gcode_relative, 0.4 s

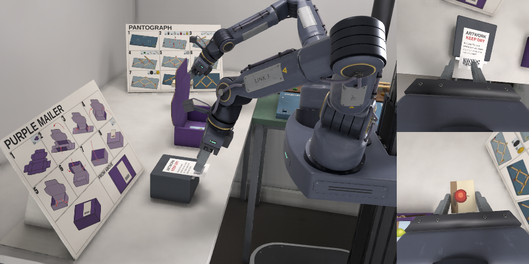R 548 -398 112, 64 -1 -76, -1 -100 1, 59. L 417 254 120, 34 -14 -93, -4 -99 13, 41. Base. Camera 332 1276 677, 8 -90 -42, -99 -11 4

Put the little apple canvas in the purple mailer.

T1 G91 G1 X-74.0 Y41.1 Z1.3 A-0.1 B-0.2 C-0.7 S52.9
